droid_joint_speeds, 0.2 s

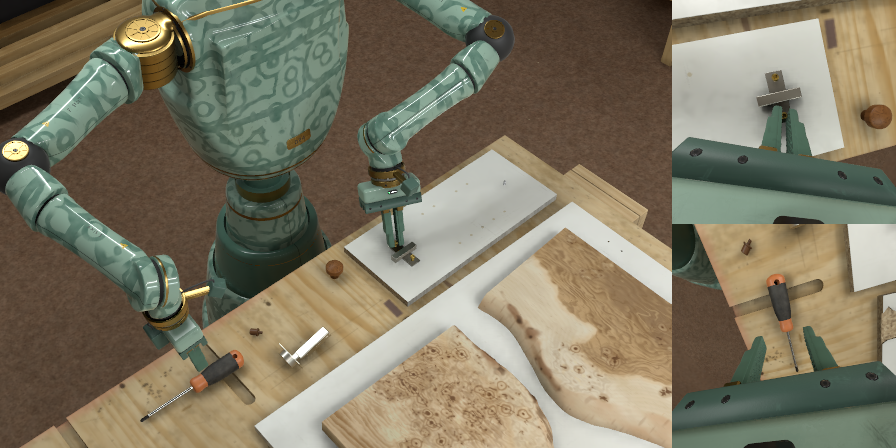R joints 86 76 -96 93 -108 87 -97, 425 -450 1008, 2 17 -99, 100 -6 1, 50. L joints 77 22 -106 112 -163 82 54, 416 19 934, 40 -17 -90, -42 -91 -1, 8. Torso joints 416. Base. Camera 1263 -820 2274, -52 43 -74, 64 76 -1

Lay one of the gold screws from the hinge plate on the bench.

[0.00, 0.00, 0.00, 0.00, 0.00, 0.00, 0.00, 0.55, 0.12, 0.02, 0.06, 0.11, 0.10, 0.11, -0.04, 1.00, 0.000, 0.000, 0.000, 0.00]
